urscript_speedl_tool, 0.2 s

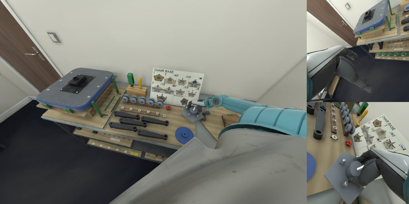R 300 614 464, 0 100 0, -58 0 81, 50, tips 16 15 124, 21 80 125, 4 80 125. L -538 370 -37, 0 100 0, 56 0 -83, 96, tips 15 12 123, 21 -106 124, 4 -106 125. Base. Head -34 48. Camera 719, 0 74 67, 100 0 0

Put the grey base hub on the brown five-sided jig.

speedl(in_tool([-0.202, -0.189, -0.033, -0.02, 0.01, 1.19]), a=5) # right
rq_move(159) # right
set_thumb([-0.003, -0.069, 0.020]) # right
set_index([0.000, 0.046, 0.008]) # right
set_middle([-0.003, 0.022, 0.006]) # right
speedl(in_tool([0.000, 0.000, 0.000, 0.00, 0.00, 0.00]), a=5) # left
rq_move(0) # left
set_thumb([0.000, 0.000, 0.000]) # left
set_index([0.000, 0.000, 0.000]) # left
set_middle([0.000, 0.000, 0.000]) # left
set_base([0.000, 0.000, 0.00])
set_head([0.00, 0.00])
